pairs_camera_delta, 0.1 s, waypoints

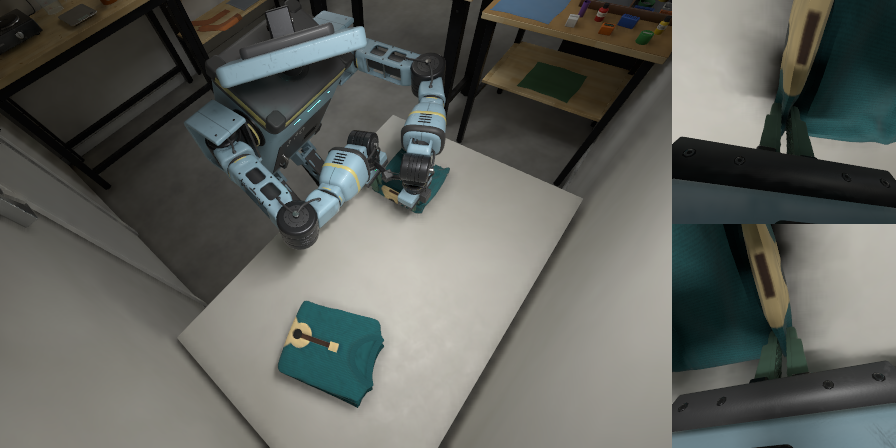R 139 -128 1071, 30 47 83, -60 77 -22, 8. L 249 -60 1015, 20 41 89, 60 -77 22, 8. Base. Camera 1726, -13 -50 -86

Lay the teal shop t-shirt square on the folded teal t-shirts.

R: position x=-1 y=-13 z=-19 rotation rx=+0.8 ry=+0.2 rz=-0.4 grip=-4 | L: position x=-1 y=-12 z=-18 rotation rx=+0.3 ry=+0.3 rz=-0.3 grip=-1 | base forward=+0 left=+0 turn_left=+0.0
